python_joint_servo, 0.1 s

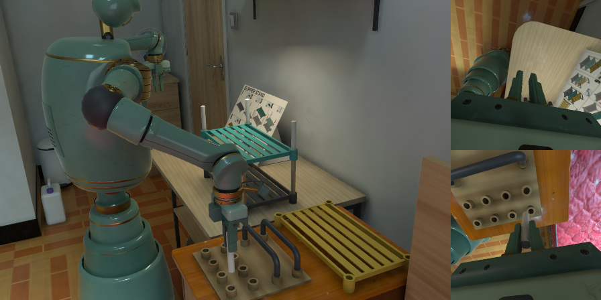R joints 87 121 -111 103 107 -71 6, 151 -631 142, -1 -1 -100, -7 -100 1, 15. L joints 101 89 -87 127 134 -117 -17, 342 398 311, 1 0 -100, 100 -8 1, 14. Torso joints 344. Base. Camera -236 -1413 714, 41 84 -35, 89 -46 -5
right.servo_j([1.518, 2.106, -1.945, 1.800, 1.861, -1.238, 0.112])
right.gripper.move(0.015)
left.servo_j([1.755, 1.550, -1.512, 2.213, 2.331, -2.043, -0.297])
left.gripper.move(0.014)
torso.move(0.344)
base.move(0.000, 0.000, 0.000)

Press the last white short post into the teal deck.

right.servo_j([1.492, 2.102, -1.855, 1.946, 1.858, -1.331, 0.300])
right.gripper.move(0.000)
left.servo_j([1.752, 1.550, -1.514, 2.213, 2.325, -2.037, -0.301])
torso.move(0.345)
